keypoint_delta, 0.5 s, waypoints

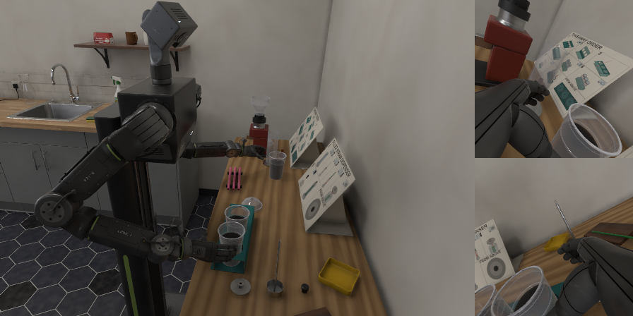R -39 666 758, 49 34 80, 86 -1 -52, 81, tips 13 -20 99, 18 98 99, 3 99 101, -10 99 97, -24 96 80. L 159 676 1452, 91 37 -18, -20 -1 -98, 81, tips 13 20 98, 17 -99 98, 3 -100 99, -11 -100 96, -23 -95 81. Base. Camera 808, 1 43 90, 100 -2 0

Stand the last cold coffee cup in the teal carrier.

R500500501t500500500i500500500m500499500r500500500l500500500 L575537484499502500499501500t500500500l500498498 B500500500
